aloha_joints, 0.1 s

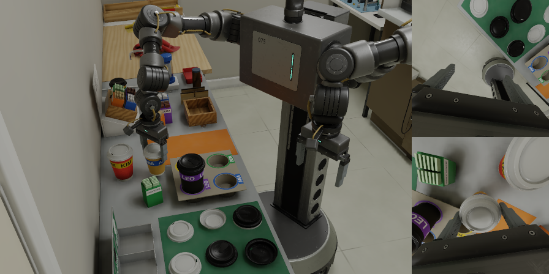R joints 108 10 -126 85 -59 21 -26, 582 -142 113, -1 -1 -100, 17 -99 0, 83. L joints -30 132 33 117 -69 29 145, 435 415 282, 0 0 -100, 0 -100 0, 110. Torso joints 714. Base. Camera 1168 841 955, -53 -63 -57, -75 66 -3
[-0.516, 2.299, 0.576, 2.041, -1.200, 0.510, 2.530, 1.00, 1.880, 0.182, -2.202, 1.476, -1.031, 0.358, -0.451, 0.75, 0.714, 0.000, 0.000, 0.000]

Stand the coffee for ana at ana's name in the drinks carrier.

[-0.515, 2.298, 0.576, 2.042, -1.200, 0.509, 2.530, 1.00, 1.923, 0.181, -2.179, 1.496, -1.060, 0.388, -0.437, 0.73, 0.714, 0.000, 0.000, 0.000]
